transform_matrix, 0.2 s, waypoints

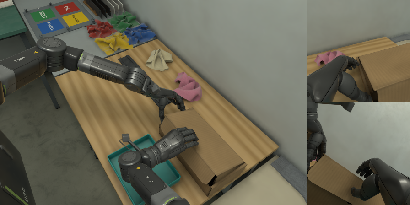R 531 -34 132, 72 -2 -70, 70 -1 72, 43, tips 15 17 125, 21 76 125, 4 76 125, -13 76 122, -28 79 109. L 591 113 84, 1 -48 -88, -100 -4 2, 92, tips 18 8 124, 22 -98 125, 4 -99 125, -13 -100 122, -27 -97 106. Base. Camera 204 -342 841, 36 55 -76, 84 -54 0
right matrix: 0.021 0.698 0.716 0.531 1.000 -0.010 -0.019 -0.034 -0.007 0.716 -0.698 0.132; gripper: 0.043; thumb: 0.015 0.017 0.125; index: 0.021 0.076 0.125; middle: 0.004 0.076 0.125; ring: -0.013 0.076 0.122; little: -0.028 0.079 0.109
left matrix: 0.042 -0.999 0.005 0.591 -0.876 -0.039 -0.480 0.113 0.480 0.016 -0.877 0.084; gripper: 0.092; thumb: 0.018 0.008 0.124; index: 0.022 -0.098 0.125; middle: 0.004 -0.099 0.125; ring: -0.013 -0.100 0.122; little: -0.027 -0.097 0.106
base: 0.000 0.000 0.000

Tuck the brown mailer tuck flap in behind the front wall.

right matrix: 0.021 0.696 0.717 0.532 1.000 -0.011 -0.019 -0.034 -0.005 0.718 -0.696 0.131; thumb: 0.017 0.018 0.125
left matrix: 0.032 -0.999 0.005 0.590 -0.882 -0.031 -0.470 0.112 0.470 0.010 -0.883 0.072; gripper: 0.089; thumb: 0.015 0.005 0.124; index: 0.021 -0.099 0.125; middle: 0.004 -0.098 0.125; little: -0.028 -0.098 0.105
